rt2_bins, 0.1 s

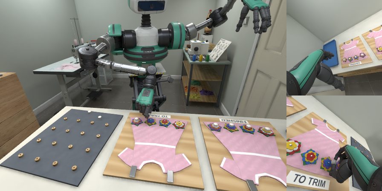R 499 -64 848, 2 0 -100, 89 -45 2, 5, tips 18 32 106, 18 61 108, 7 45 64, -10 41 58, -22 41 52. L 446 396 1220, 0 0 -100, -100 0 0, 96, tips 15 12 123, 21 -106 124, 4 -106 125, -13 -107 122, -28 -104 102. Base. Camera 1083 -152 1264, -89 10 -45, 13 99 -3

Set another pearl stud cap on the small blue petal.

0 129 130 125 128 128 128 255 128 128 128 128 128 128 128 128 128 128 128 128 128 128 128 128 128 128 128 128 128 0 128 128 128 128 128 128 128 128 128 128 128 128 128 128 128 128 128 128
